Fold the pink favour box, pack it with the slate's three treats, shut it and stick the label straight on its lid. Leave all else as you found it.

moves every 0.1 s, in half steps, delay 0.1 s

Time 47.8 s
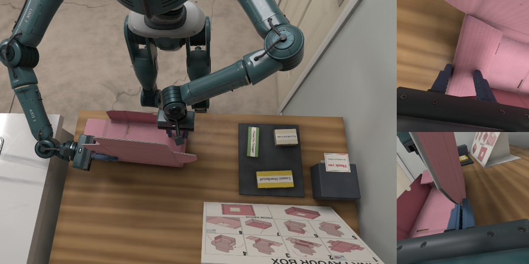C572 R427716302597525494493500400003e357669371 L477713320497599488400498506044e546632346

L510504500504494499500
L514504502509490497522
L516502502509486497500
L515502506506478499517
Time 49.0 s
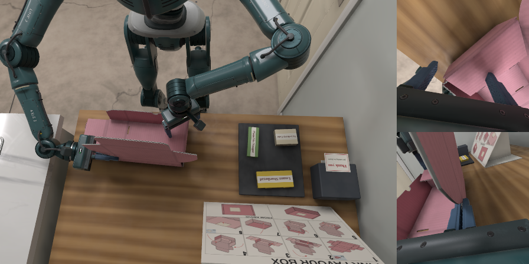C572 R427716302597525494494501400003e357669371 L481714328499599489420493441095e550634348

L486508514497448506500
L484508510497448508503
L483506505497448508500
L482506501497448510500
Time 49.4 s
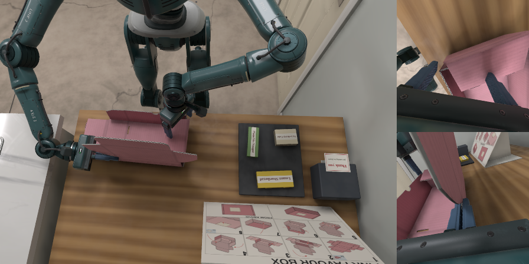C572 R427716302597525494494501400003e357669371 L477714330499599485448486416098e548636347

L481506495497448510500e481508493
L481504493496452512492
L485502492492460511500
L489500490490474511481
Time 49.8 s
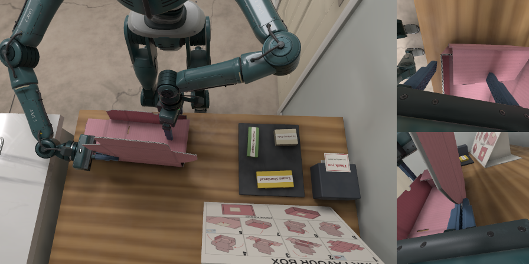C572 R427716302597525494493501400003e357669371 L473715329498598480481480404091e545638346

L496496487486488512500
L498492484486498510500
hold
L499498496498500502500
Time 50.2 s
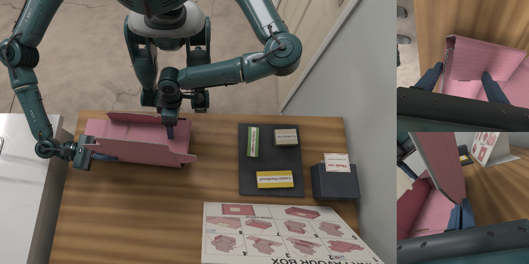C572 R427716302597525493493500400003e357669371 L472714327493595471491470405077e548639347

hold
hold
L494506501507500497500
L490512502513500494497
